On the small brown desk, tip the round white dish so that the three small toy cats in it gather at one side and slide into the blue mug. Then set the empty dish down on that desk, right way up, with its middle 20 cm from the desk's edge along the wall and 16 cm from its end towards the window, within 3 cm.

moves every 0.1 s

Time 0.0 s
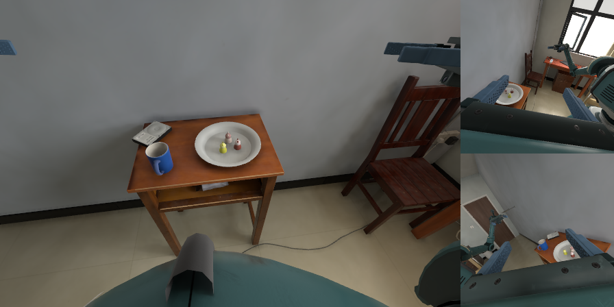C546 R572530343409508541542521588110e616582271 L420527322593515534534502406110e381573254

hold
R499503501499501500500
R497507502497502501493
R494514504494503502500
R491521507491505503493
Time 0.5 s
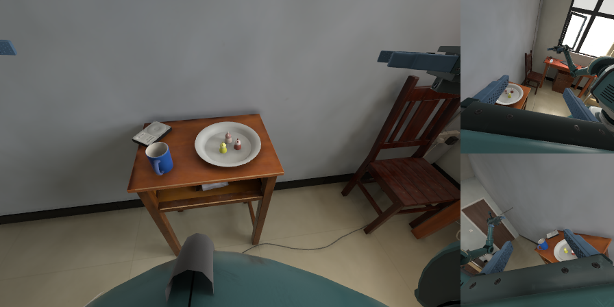C546 R570534345410509544544528585099e615584270 L420527322593515534534502406110e381573254

R488528509488507503500
R486533510486508504493
R485536511484509505500
R484537511484510505493
R484538511484510504500
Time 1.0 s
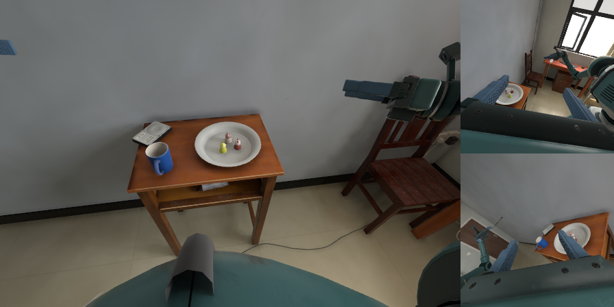C546 R562553350418515555554553566082e613590262 L420527322593515534534502406110e381573254

R484538511484509504493
R485538511484509504500e494508492
R485538511484510505493
R484538511484510505500
R484539510483509504493
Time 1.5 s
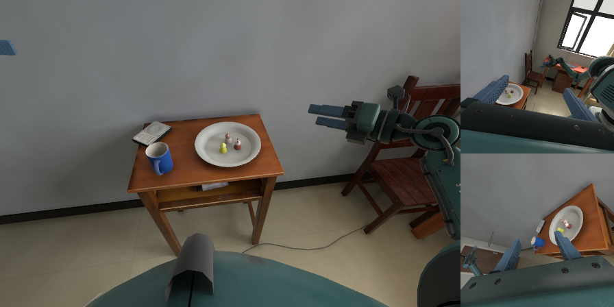C546 R553574356427527562557574536064e610594258 L420527322593515534534502406110e381573254

R485539510483509504500
R485538511484510505492
R484538510484510505500
R484538510484510504493e483513506
R485538510484510504500e480514508
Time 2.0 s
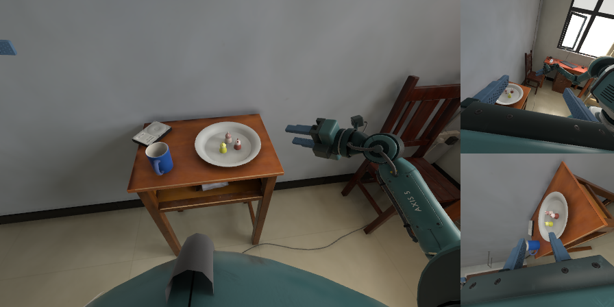C546 R544595362436541565554584501046e604598260 L420527322593515534534502406110e381573254

R485538509483509505493e479513508
R484538509484509505500
R484539510484510504493
R483539511485509504500
R482540513486508504497
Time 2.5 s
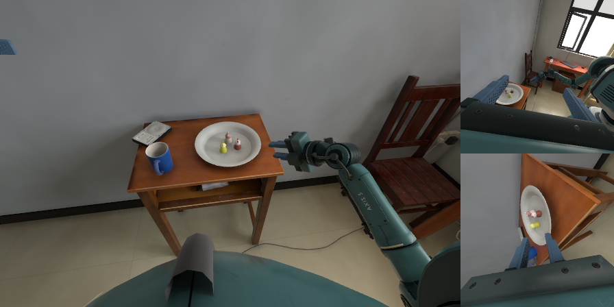C546 R535616367442554561544584467029e591605264 L420527322593515534534502406110e381573254

R482538514489506503500
R483533515493504501500
R486525514497502500500
R490516511499501500500
R494509506
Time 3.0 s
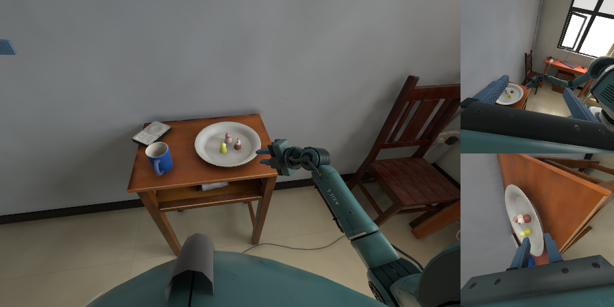C546 R527630374444559558541581457029e581607271 L420527322593515534534502406110e381573254

hold
hold
hold
R500500500
R499501501
R496504503
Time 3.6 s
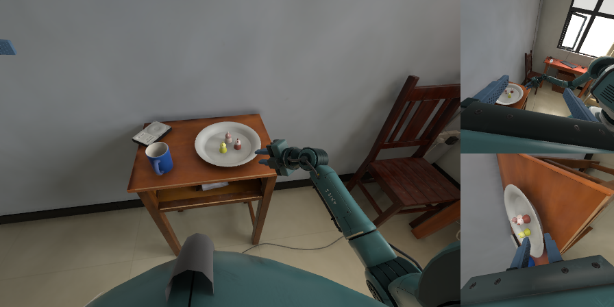C546 R527631375444559559541581457029e580607271 L420527322593515534534502406110e381573254

R493507505500500500497
R489512508
R487514510
R487513510
R488511510
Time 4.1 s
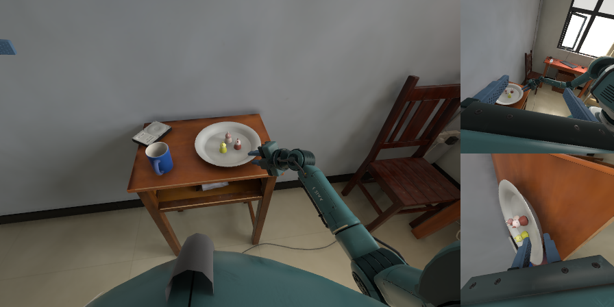C546 R521637379444559559541581457026e574607275 L420527322593515534534502406110e381573254

R489509510
R490507510500500501497
R492505509
R494504507
R497502504
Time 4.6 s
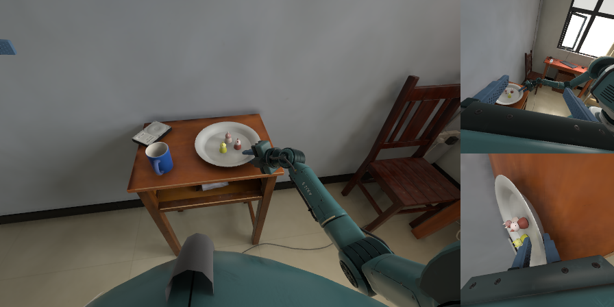C546 R516640384444558558540581457023e569606280 L420527322593515534534502406110e381573254

hold
hold
R500500500500500499477
hold
hold
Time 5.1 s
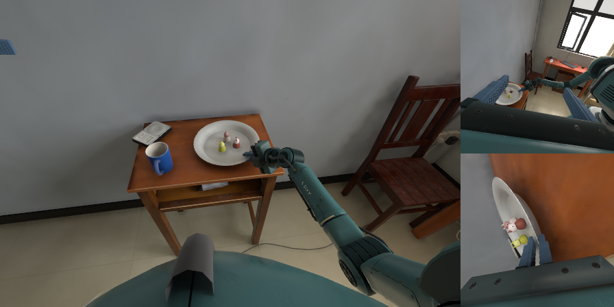C546 R516640384444559559540581458008e569606280 L420527322593515534534502406110e381573254

hold
R500500499500500500500
R500495500
R500488500
R500479500
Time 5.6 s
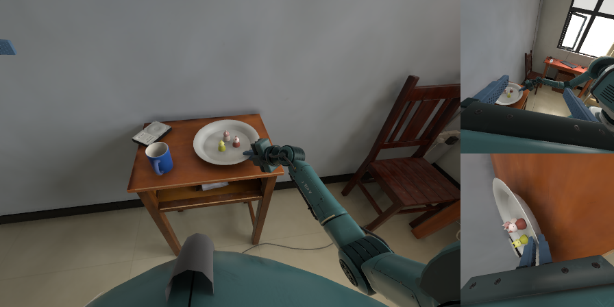C546 R516637384445560558541580457008e569606280 L420527322593515534534502406110e381573254

R498472500
R494467498
R491466496
R488469495
R487474494
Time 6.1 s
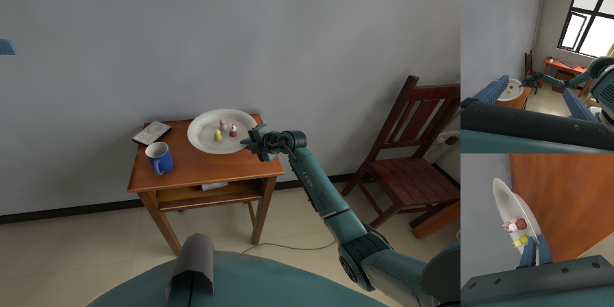C546 R512621382445559558541580457008e569605282 L420527322593515534534502406110e381573254

R489481495
R493488497
R496494499
hold
hold
R500500500501500501500
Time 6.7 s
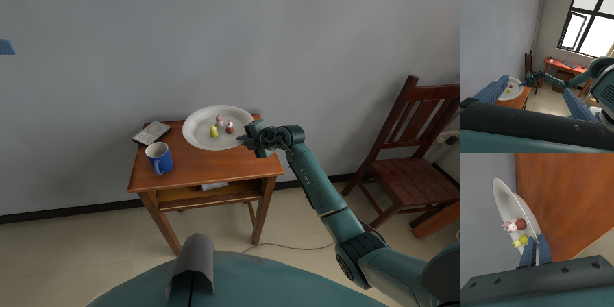C546 R509617381445559558541581457008e568605282 L420527322593515534534502406110e381573254

L500503502
R499499499 L499507504500500501500
R497494498502499498500 L499512507499500501500
R496490498503499496500 L498516509499499502497
R495488498503498494500 L498521512499499502500
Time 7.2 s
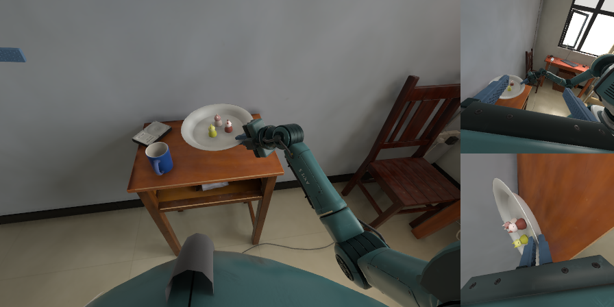C546 R508616380445560559543580459008e568605283 L420530325593517534534501406109e381574254

R494488497503498494500 L498525515499499503500
R493489497503498495500 L499530518498499503500
R492492496502498496500 L499533519498499504496
R492493496502497497500 L499534519498499504500
R492493496502497498500 L499534520499499504500
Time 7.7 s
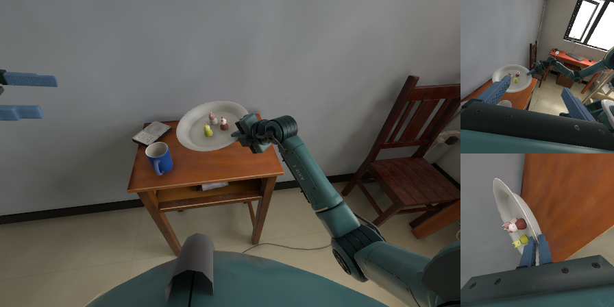C546 R505610378450563559553576464008e567603285 L419547335591524535535501406103e384577255

R492494496501498498500 L501534520499499504500
R490495496501498498500 L501534520498499504496
R490496496501497498500 L501534520498499503500
R491496496502497499500 L502534520498499503500
R491495496502497499500 L503535519498499504500
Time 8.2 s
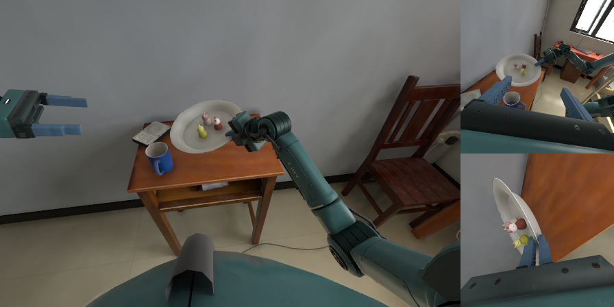C546 R500608376450565558559574467008e565603287 L420566346589530535536500407099e388579260

R492495495501498498500 L503534519499499504496
R492495496501498498500 L504534520499499504500
R492496496502498499500 L505534520498498504500
R494496497502498499500 L505534519498498504500
R495495497501498498500 L505534519499499504497
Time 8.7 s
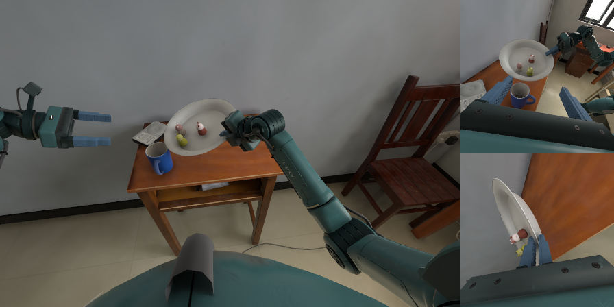C546 R496606374450566557563572471008e563602288 L422585357586538535538500408095e393581266

R496495499501499498500 L506533519499499503500
R496495499502500499500 L506532518498499503500
R497496498502500499500 L505530517498499503500
R499496499501500499500 L505526515499499503500
R499495500501500499500 L505522512499499503500
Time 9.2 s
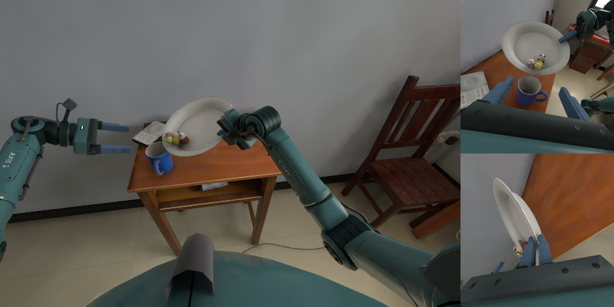C546 R494604373453567557566570473008e562601290 L425601366583543535539500408092e400580274

R499495500502500498500 L504518510499499502497
R498493499502500497500 L503513507
R498491499502500497500e502494508 L502508505500500501500
R497491498503499497500e505492510 L501504502
R498492499503500496500e504492509
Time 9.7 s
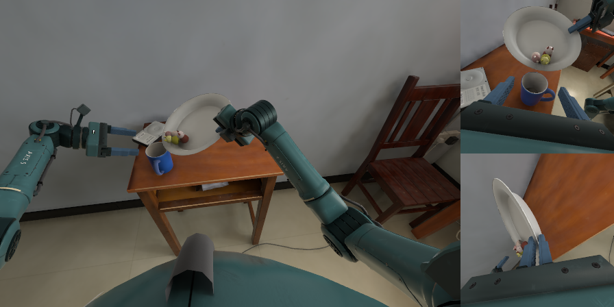C546 R493600373457568559571566475008e563598293 L427608370582545535539500408089e403579278

R499495499 L500500500
hold
R500499500
hold
hold
hold
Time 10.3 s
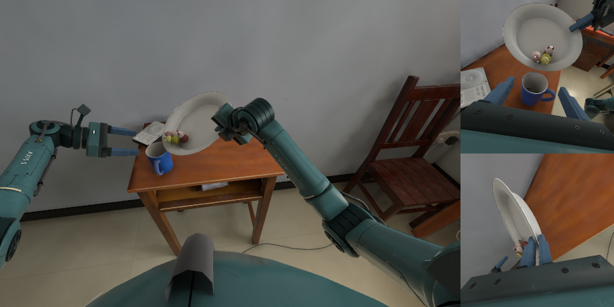C546 R493599373459568560572565476008e563597294 L427608370582545535539500408089e403579278

R498499499501500499500e501497503 L504503502
R496498499502500498500e503495506 L510507504
R495499499502500497500e502494507 L516511507
R495499498502501497500e501494506 L519514509500499501500
R494499498503501496500e500493507 L521515510
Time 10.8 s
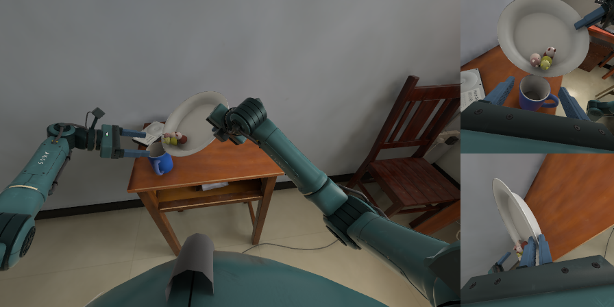C546 R491599372463569562575561476008e564595297 L433612373582546535540500408089e407580281

R494499497504501495500e501492509 L520516508
R493496496503500494500e503488513 L516512507
R494493496503500494500e504484515 L511509505
R495491497503500495500e502483515 L505505502
R495491498504500495500e500484513 L502502500
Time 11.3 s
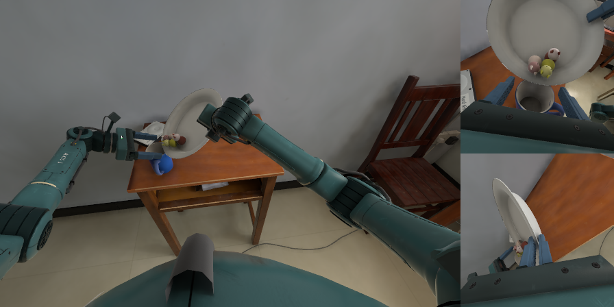C546 R487596371473569567582553479008e565588304 L441618376581546536540500408089e412580284

R494490497504500494500e497485512
R494490497503500494500e496485512
R494490497503499495500e495486511
R494491497503500495500e494486510
R493491497503500495500e492486509
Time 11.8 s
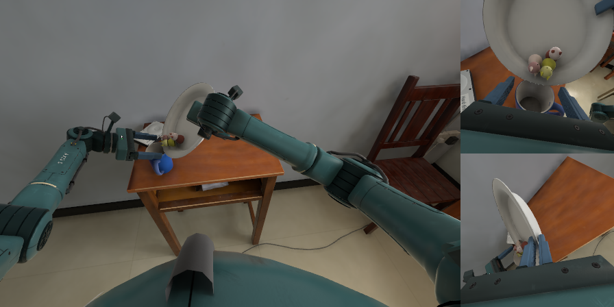C546 R484591369481568570588543481008e562580310 L441618376581546536540500408089e412580284

R493491497503500495500e492486509 L500500500
R493491497503499494500e491487508
R493491497504500494500e490488507
R493491497504500495500e490488507
R493492497503500495500e490488506
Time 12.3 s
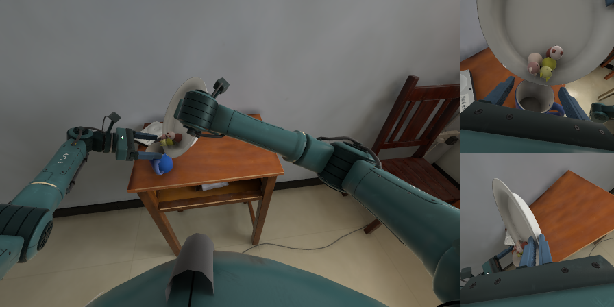C546 R480586368489566574593534483008e558573314 L441618376581546536540500408089e412580284

R492492497503500495500e489488505
R492492496503500494500e488488505
R492492496503500494500e488490504
R492492497504499494500e488489504
R492492496504499495500e489487504
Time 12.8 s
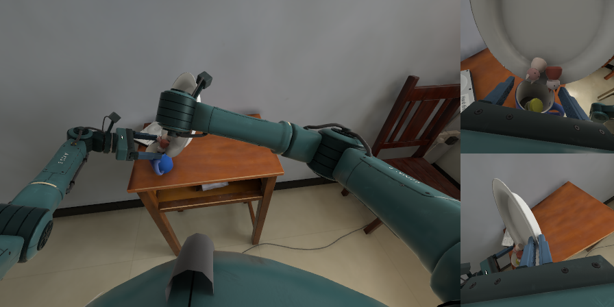C546 R476582366497563578596523485008e551566317 L441618376581546536540500408089e412580284

R492493496503500495500e488486504
R491494496503500494500e486487503
R491494496503500494500e486486503
R491494496503500494500e487486502
R491494496503500494500e486487501
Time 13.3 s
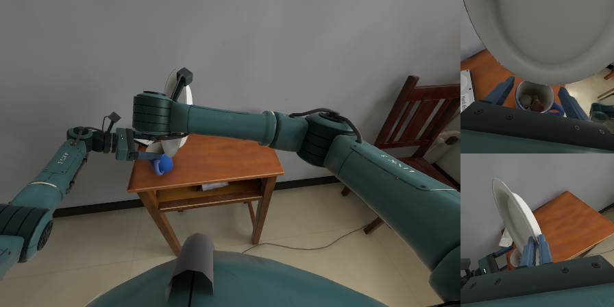C546 R471579364504559581598512486008e544559318 L441618376581546536540500408089e412580284

R491494496503500494500e486486501
R491494496503500494500e485487500
R491495496503499494500e486486500
R491496496503499495500e487488499
R495497498503500497500e492493499
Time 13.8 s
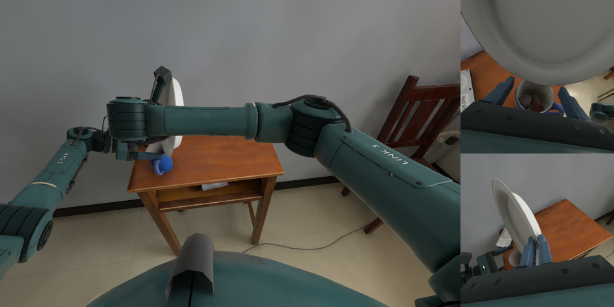C546 R467577362510555583599503487008e537552318 L441618376581546536540500408089e412580284

hold
hold
hold
R505499501499500502500 L496496498500500500504
R511500504499501505500e515495505 L492492497500500500513
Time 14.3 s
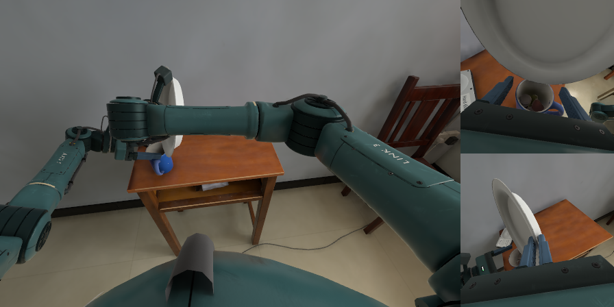C546 R468577362509555583599504486008e537551318 L439617376581546536540500408097e412580284

R520501507498501508500e527490508 L487487494
R527502509497501511500e537486509 L483482492500500500507
R534504511495502514500e547484508 L478475490
R538507513494502517500e552494504 L475469490
R539510515494502518500 L476465490
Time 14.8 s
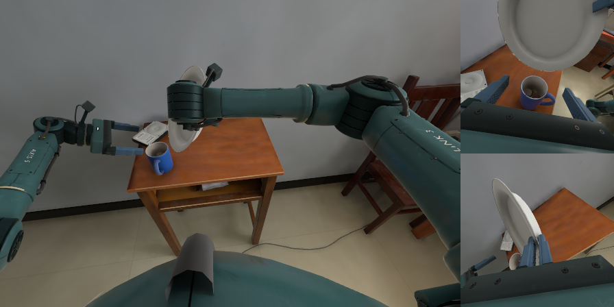C546 R484579368496563577595527483008e559545322 L428604371581546536541500409109e403579278

R539514515495502518500 L479463491e487492494
R537517515495503517500 L483467492
R535520516494503517500 L487474494
R532525516494502518500 L490481496
R531528516495502518500 L494487497
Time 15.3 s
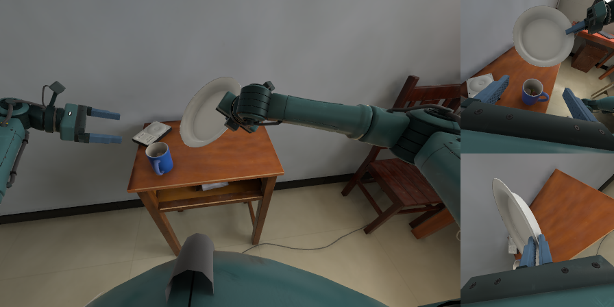C546 R504591377477567570580554474008e585555316 L421590367581546536540500409109e397576276

R530530516495502518500 L497493498
R527532516494502518500
R525536516494502518500
R523537516495503517500e515513485
R520538515495503517500
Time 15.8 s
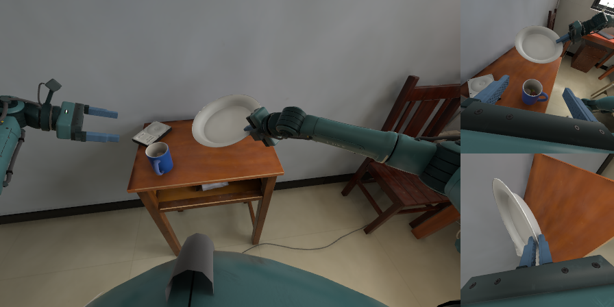C546 R518610385458564564558573464008e599564305 L420589367581546536540500409109e397575276

R517540514495502517500
R514542512495501516500
R511541510496501514500
R508536507497502510500
R506532505498502506500
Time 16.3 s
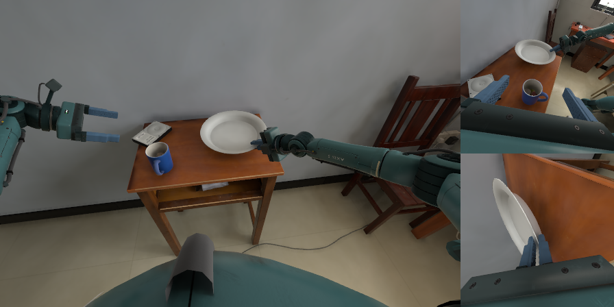C546 R524632391444558560538582456008e598570303 L420589367581546536540500409109e397575276

R503525504500501503500e489512500 L500500500
R501518502e492515496
R500509500500500501500e495510497
R500502500e499504499
Re500501499
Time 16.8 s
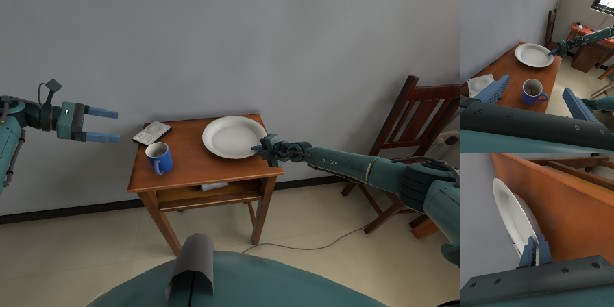C546 R524639391443557559536582455008e594574303 L420589367581546536540500409109e397575276

hold
hold
R500500499
hold
hold
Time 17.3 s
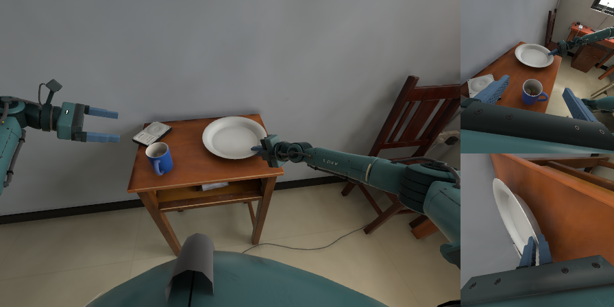C546 R524639391443557559536582455008e594575303 L420589367581546536540500409109e397575276

R500501500
R500503500
R499503500
R499502500
R500503499
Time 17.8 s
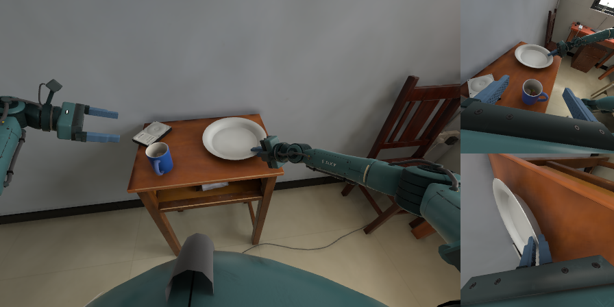C546 R524641391443557559536582455008e593576303 L420589367581546536540500409109e397575276

R500504499
R500504500
R500505500
R500500500
R500500500500500500500
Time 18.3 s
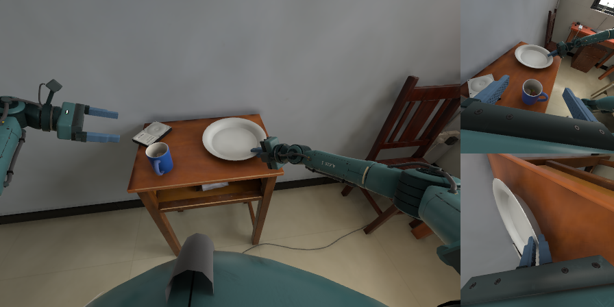C546 R524642391443557560535582456008e593578302 L420589367581546536540500409109e397575276

hold
hold
hold
hold
R501500500500500499512
hold
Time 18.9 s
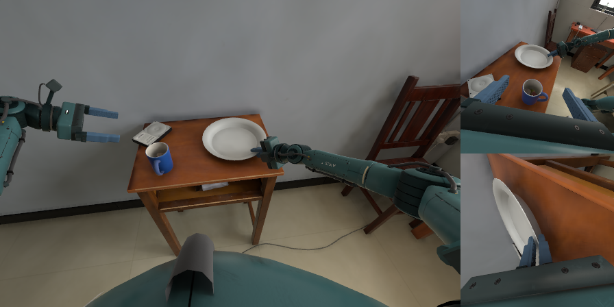C546 R524642391443557559536582455008e593577302 L420589367581546536540500409109e397575276

hold
hold
R501498498500500500504
R504496495
R510492490500500500510
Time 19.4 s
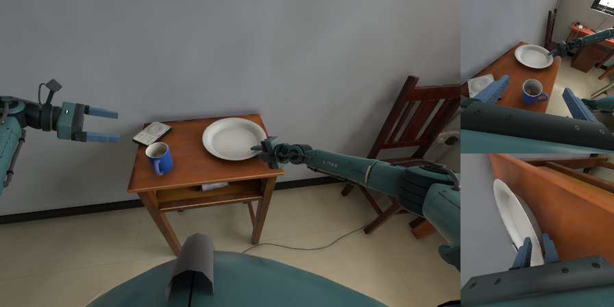C546 R525641390443557560536582456024e594576302 L420589367581546536540500409109e397575276

R514487484
R517480481500499501524
R519472478
R518465479500500500540
R515460482500500500533
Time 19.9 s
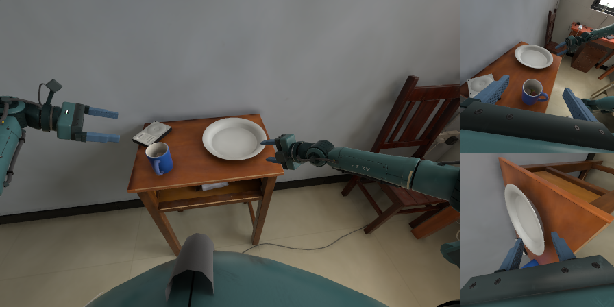C546 R535628381443557559536582456061e610567294 L420589367581546536540500409109e397575276

R511461486500500500540
R509466490500500500533
R506474492500499500532
R504482495
R502490497
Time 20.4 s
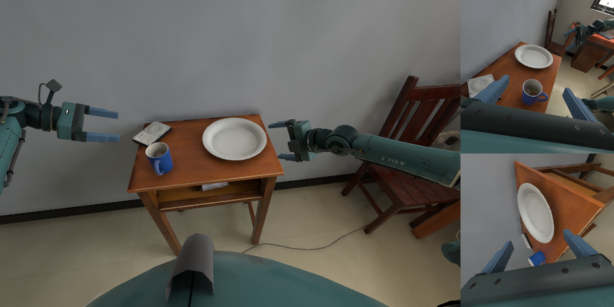C546 R539612375443557559536582456106e619560288 L420589367581546536540500409109e397575276

hold
hold
R500500500
hold
hold
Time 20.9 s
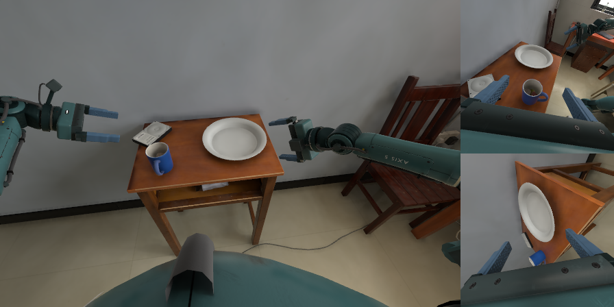C546 R540611375443557559536582456110e619559288 L420589367581546536540500409109e397575276

hold
hold
hold
hold
hold
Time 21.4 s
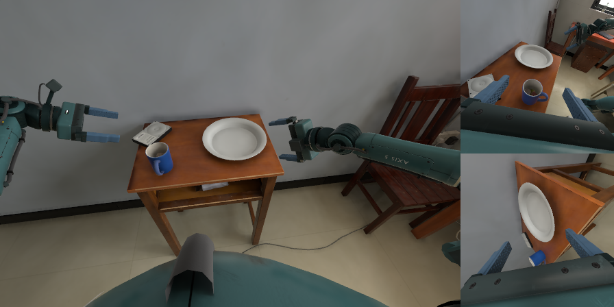C546 R540611375443557559536582456110e619559288 L420589367581546536540500409109e397575276

done
